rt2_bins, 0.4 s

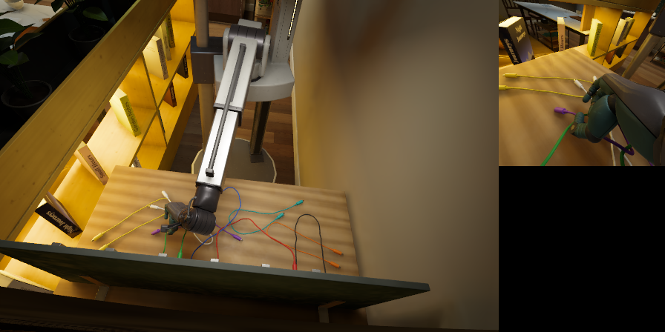R 645 -327 47, 15 -45 -88, -97 -22 -5, 9, tips 17 28 104, 18 67 105, 6 37 87, -8 31 78, -18 32 70. Base. Camera 1011 -161 899, -57 15 -81, 12 99 9

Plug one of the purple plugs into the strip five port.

0 135 107 118 125 136 146 229 128 128 128 128 128 128 128 128 128 128 128 128 128 128 128 128 128 128
